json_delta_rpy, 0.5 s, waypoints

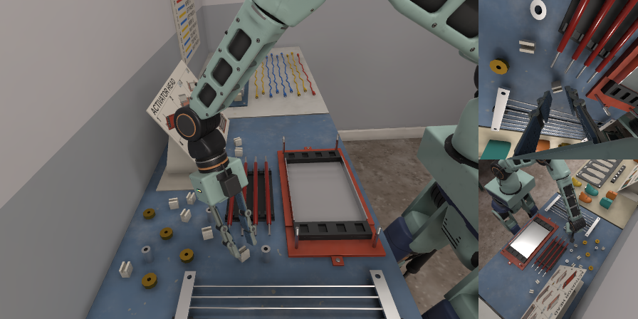R 502 43 53, -23 26 -94, -75 -66 0, 35. Base. Camera 451 459 564, 8 -82 -57, -100 -4 -8

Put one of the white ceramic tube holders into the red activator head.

{"arm": {"position": {"x": 0.2, "y": 0.0, "z": -17.0}, "rotation": {"roll": 0.0, "pitch": -0.1, "yaw": -0.1}}, "base": {"forward": 0.0, "left": 0.1, "turn_left": 0.0}}
